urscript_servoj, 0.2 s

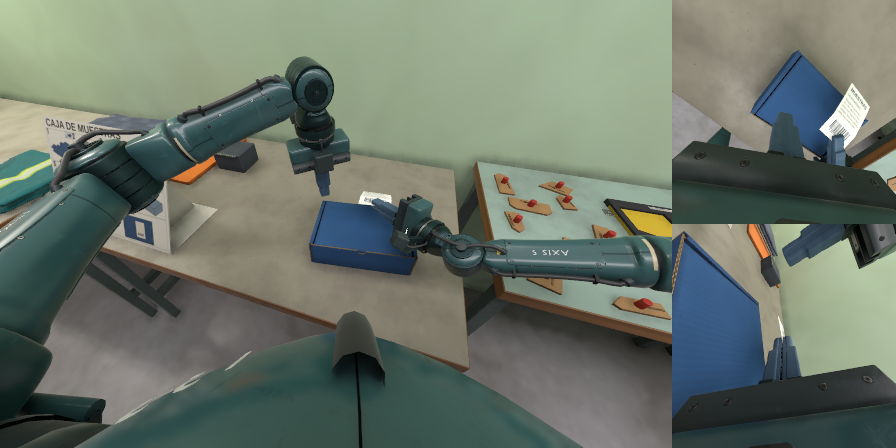R joints 80 50 -112 118 -40 -35 -143, 512 -65 150, 76 64 -14, 19 -2 98, 0. L joints 84 21 -72 87 81 -100 -95, 507 59 193, 8 -6 -99, 36 -93 9, 0. Torso joints 369. Base. Head 4 46. Camera 110 5 497, 69 5 -72, 7 -100 0
servoj([1.4008, 0.8744, -1.9591, 2.0617, -0.7020, -0.6173, -2.5010]) # right
rq_move(254) # right
servoj([1.4697, 0.3700, -1.2516, 1.5170, 1.4081, -1.7526, -1.6645]) # left
rq_move(255) # left
set_torso([0.369])
set_base([0.000, 0.000, 0.0000])
set_head([0.0688, 0.8040])

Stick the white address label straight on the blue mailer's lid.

servoj([1.3770, 0.9043, -1.9713, 2.1244, -0.7374, -0.6344, -2.5155]) # right
rq_move(255) # right
servoj([1.4987, 0.2810, -1.3005, 1.3676, 1.3369, -1.6980, -1.9844]) # left
set_base([0.000, 0.000, -0.0001])
